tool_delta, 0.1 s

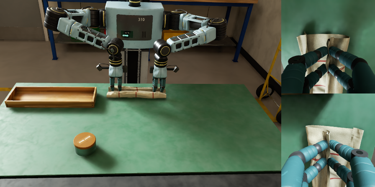R -95 667 1042, 1 100 0, -4 0 100, 0, tips 18 -7 131, 19 7 132, -19 5 132, -19 -9 131. L 115 667 1047, -1 100 0, 4 0 -100, 0, tips 19 7 131, 19 -7 132, -19 -7 132, -19 7 132. Base. Camera 706, 2 56 83, 100 -4 0

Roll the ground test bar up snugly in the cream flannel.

R500499504500501500501t500532477i500456460m500458460r500544461 L500501503500501500500t500467476i500544460m500544459r500456459 B500500500
